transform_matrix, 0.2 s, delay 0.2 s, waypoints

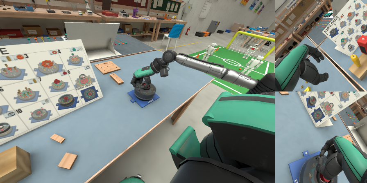R 435 -375 882, 0 -1 -100, 78 62 0, 0, tips 18 35 106, 19 54 108, 6 44 64, -10 42 58, -22 41 52. L 403 348 1120, 17 -6 -98, -92 34 -18, 40, tips 15 -19 125, 23 -75 126, 6 -74 125, -10 -41 66, -21 -39 60. Base. Head -42 33. Camera 156 -59 1231, 50 -56 -66, -65 -75 14
right matrix: -0.622 0.783 0.001 0.435 0.783 0.622 -0.006 -0.375 -0.006 -0.003 -1.000 0.882; gripper: 0.000; thumb: 0.018 0.035 0.106; index: 0.019 0.054 0.108; middle: 0.006 0.044 0.064; ring: -0.010 0.042 0.058; little: -0.022 0.041 0.052
left matrix: -0.342 -0.924 0.169 0.403 -0.940 0.336 -0.062 0.348 0.000 -0.180 -0.984 1.120; gripper: 0.040; thumb: 0.015 -0.019 0.125; index: 0.023 -0.075 0.126; middle: 0.006 -0.074 0.125; ring: -0.010 -0.041 0.066; little: -0.021 -0.039 0.060
base: 0.000 0.000 0.000
head: -0.728 0.579

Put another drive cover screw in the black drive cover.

right matrix: -0.622 0.783 0.001 0.434 0.783 0.622 -0.008 -0.376 -0.007 -0.004 -1.000 0.879; thumb: 0.018 0.038 0.105; index: 0.020 0.050 0.106; middle: 0.006 0.045 0.064; ring: -0.010 0.041 0.059; little: -0.021 0.041 0.052
left matrix: -0.342 -0.924 0.169 0.403 -0.940 0.336 -0.062 0.347 0.000 -0.180 -0.984 1.120; middle: 0.005 -0.074 0.125
